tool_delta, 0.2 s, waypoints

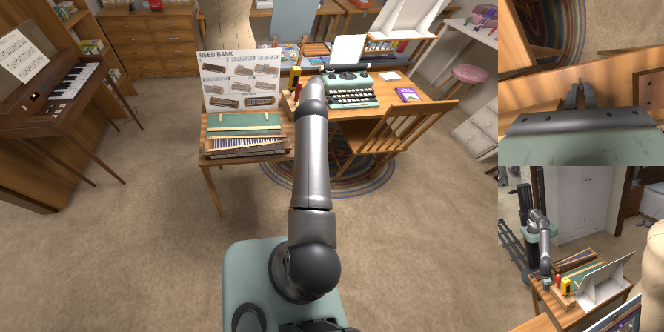R 313 674 744, 9 100 -1, -4 0 -100, 12. Camera 1448, 0 82 57, 100 0 0

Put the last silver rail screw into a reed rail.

R500500500500500500488
